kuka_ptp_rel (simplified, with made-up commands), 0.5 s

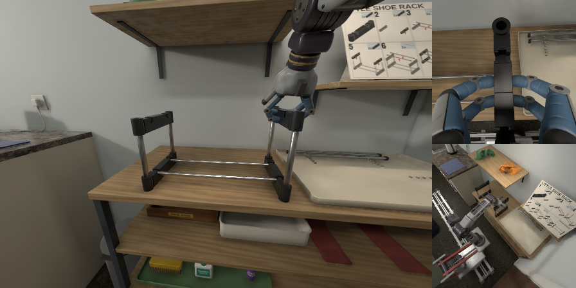R joints -8 -6 92 -4 65 100, 790 55 208, 49 1 -87, -1 -100 -1, 21, tips 18 -19 130, 18 18 130, -18 18 130, -18 -18 130. Torso joints 95. Base. Head 7 18. Camera 327 201 271, 94 11 -31, 12 -99 0

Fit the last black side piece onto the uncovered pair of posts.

PTP_REL {A1 0.00, A2 -0.35, A3 2.15, A4 -0.07, A5 -1.79, A6 0.15}
GRIP(5.9)
